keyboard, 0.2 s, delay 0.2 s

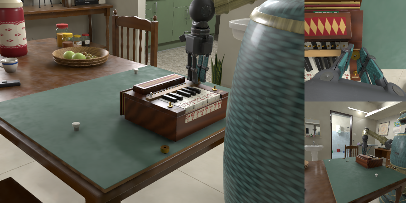R 168 366 1193, 0 100 1, 88 0 47, 21. Base. Camera 508, 1 36 93, 100 -3 0

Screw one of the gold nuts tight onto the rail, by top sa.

> e10 x21
